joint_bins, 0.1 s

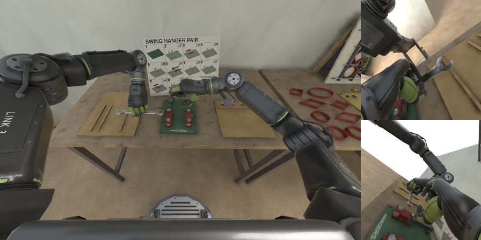R joints 62 35 -56 95 119 -51 -52, 473 16 127, 2 61 -79, 1 79 61, 16, tips 17 25 107, 17 68 108, 6 43 74, -10 40 66, -22 40 59. L joints 103 21 -118 61 134 -108 -145, 479 188 57, -2 -1 -100, 100 0 -2, 3, tips 18 -33 107, 18 -59 107, 7 -44 68, -10 -41 60, -22 -40 54. Torso joints 328. Base. Head 0 50. Camera 101 0 463, 64 0 -77, 0 -100 0

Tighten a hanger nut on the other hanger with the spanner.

129 128 128 128 128 128 129 41 128 128 128 128 128 128 128 128 128 128 128 128 128 128 128 125 127 125 127 128 132 126 2 128 128 128 128 128 128 128 128 128 128 128 128 128 128 128 127 128 128 128 128 128
